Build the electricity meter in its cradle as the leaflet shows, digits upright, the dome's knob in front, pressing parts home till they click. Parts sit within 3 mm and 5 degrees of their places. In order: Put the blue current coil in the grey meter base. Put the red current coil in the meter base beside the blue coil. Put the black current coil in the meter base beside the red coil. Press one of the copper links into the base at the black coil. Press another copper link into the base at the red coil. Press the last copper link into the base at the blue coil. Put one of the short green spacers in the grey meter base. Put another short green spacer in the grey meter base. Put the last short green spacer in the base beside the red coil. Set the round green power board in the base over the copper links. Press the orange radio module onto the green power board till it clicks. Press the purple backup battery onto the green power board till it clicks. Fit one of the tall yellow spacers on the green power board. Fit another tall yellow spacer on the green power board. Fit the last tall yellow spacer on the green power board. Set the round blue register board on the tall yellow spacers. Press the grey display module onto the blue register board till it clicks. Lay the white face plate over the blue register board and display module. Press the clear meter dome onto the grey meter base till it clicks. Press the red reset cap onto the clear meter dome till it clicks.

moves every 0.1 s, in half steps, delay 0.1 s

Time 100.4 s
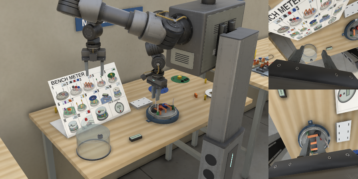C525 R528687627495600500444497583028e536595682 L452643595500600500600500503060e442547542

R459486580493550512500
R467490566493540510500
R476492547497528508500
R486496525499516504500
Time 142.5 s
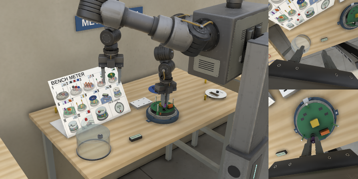C525 R542697619500600500589500546013e562599668 L474643575500600500600500503060e463547522

hold
hold
hold
R499504502
R500508503
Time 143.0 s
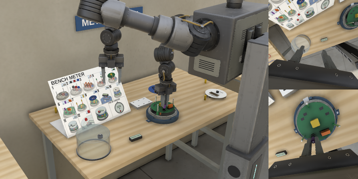C525 R542697618500600500589500546013e562599668 L474643575500600500600500503060e463547522

R502510501
R502512501
R502514501
R500512500
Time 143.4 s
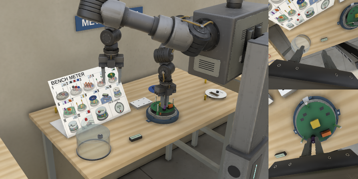C525 R542699619500600500589500546013e563601668 L474643575500600500600500503060e463547522

R500510500
R500506500
hold
R500502500
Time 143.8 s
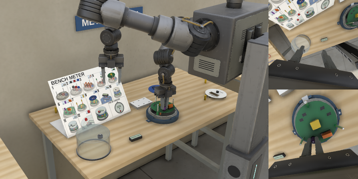C525 R542701619500600500589500545013e563602667 L474643575500600500600500503060e463547522

hold
hold
R500502500503500502500
R501504498505500504500
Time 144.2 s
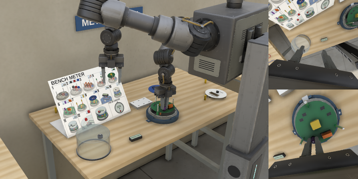C525 R542701619500600500589500545013e563602667 L474643575500600500600500503060e463547522

R503506500508500506500
R502510501510500507500
R502514501508500506500
R500518500505500504500
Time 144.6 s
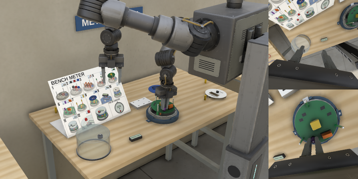C525 R542702619495600506589502546013e561602664 L474642575500600500600500503060e463547522

R500520500
R502522501500500500500
hold
hold
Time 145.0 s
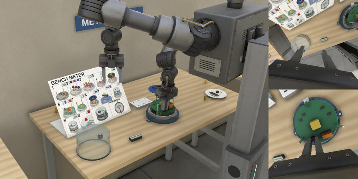C525 R542702618493599508589503546013e561603664 L474642575500600500600500503060e463547522

hold
hold
R500510503495500496500
R500502503490500493500
